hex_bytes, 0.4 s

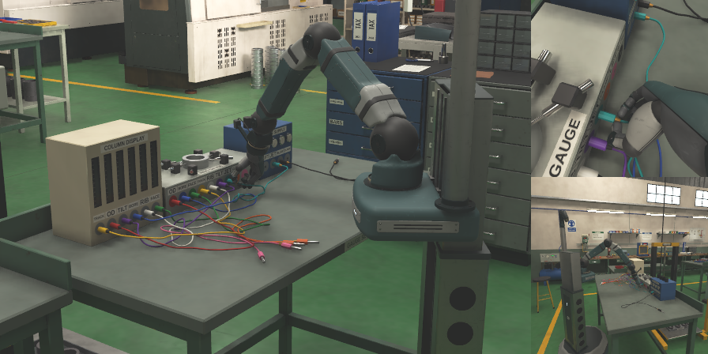R -92 736 2403, -68 73 -10, 55 59 59, 4, tips 17 33 107, 18 60 108, 6 43 71. Base. Camera 767, 0 28 96, 100 0 0

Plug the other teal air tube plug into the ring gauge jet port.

7F98027FA7FD80C801DD88107FB80080180D7FC8007FE812800800800
